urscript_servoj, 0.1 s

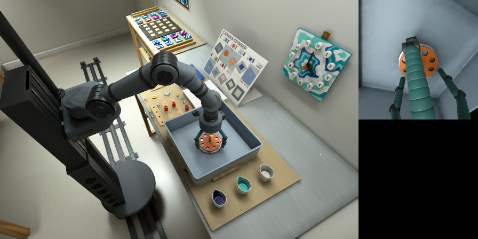R joints 53 -30 58 88 -10 39 -9, 542 -294 860, 1 0 -100, -43 -90 0, 124. Torso joints 827. Base. Camera 228 -768 1737, 21 60 -77, 90 -43 -9
servoj([0.9328, -0.5226, 1.0064, 1.5380, -0.1732, 0.6876, -0.1489])
rq_move(7)
set_torso([0.827])
set_base([0.000, 0.000, 0.0000])

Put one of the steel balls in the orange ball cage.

servoj([0.9327, -0.5295, 0.9244, 1.5776, -0.1869, 0.7358, -0.1639])
rq_move(29)
